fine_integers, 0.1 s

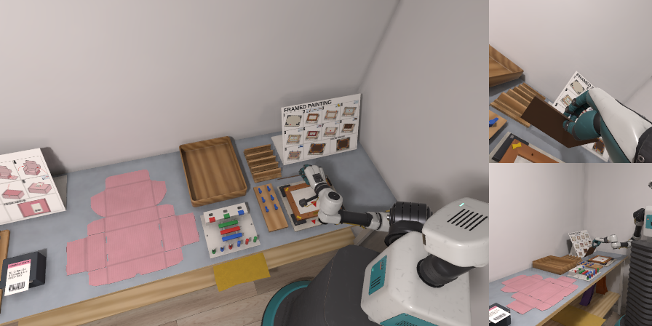R 334 -446 160, 32 -49 -81, 49 -65 58, 0, tips 15 39 124, 24 54 125, 5 53 126, -9 41 57, -22 41 52. Base. Camera 385 362 1292, 15 -55 -82, -94 -34 6
33433,-44597,16037,24069,7944,2097,0,1536,3915,12408,2431,5351,12504,547,5287,12551,-944,4077,5731,-2153,4103,5219,0,0,0

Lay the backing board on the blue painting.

28150,-42380,15060,23180,7585,2314,0,1632,5294,11874,2255,4629,12245,539,4565,12178,-1045,4161,5649,-2137,4150,5124,-6,-3,1
